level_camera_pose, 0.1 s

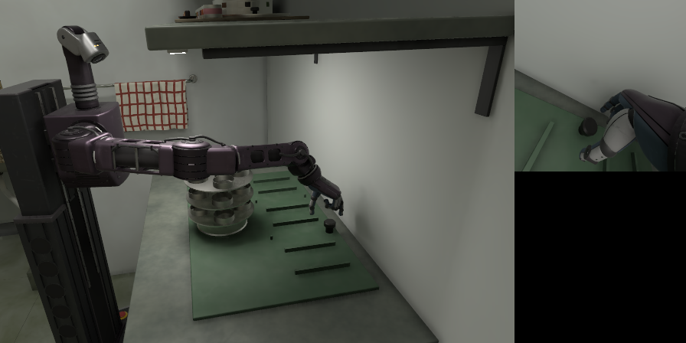R 182 500 870, -1 100 1, 100 1 -8, 45, tips 13 0 104, 12 79 105, 6 37 62, -8 34 55, -18 33 50. Base. Camera 1424, -1 39 92, 100 3 0
R545625467499600501600501492045t500500500i500500500m500500500r500500500l500500500 B500500500

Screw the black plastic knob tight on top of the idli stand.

R548628467501600500599499489046m500501500
